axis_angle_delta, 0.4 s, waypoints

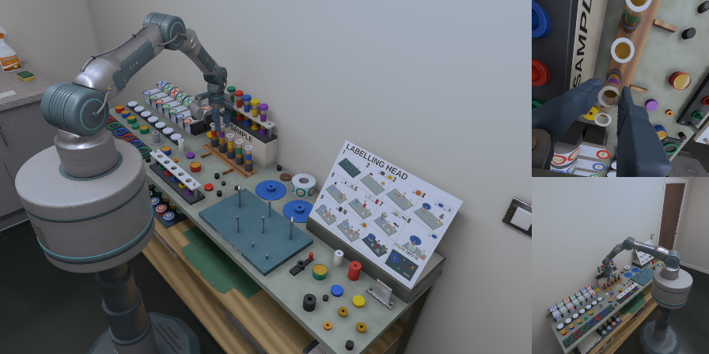R 677 224 995, 0 0 -100, -100 5 0, 29. Base. Camera -286 -1028 1902, 57 56 -60, 71 -70 2

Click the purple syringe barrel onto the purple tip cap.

position: -1.1 -0.6 7.5; rotation: 0.53 0.72 0.44 0.4; gripper: 1.9
base: 0.0 -0.1 0.0
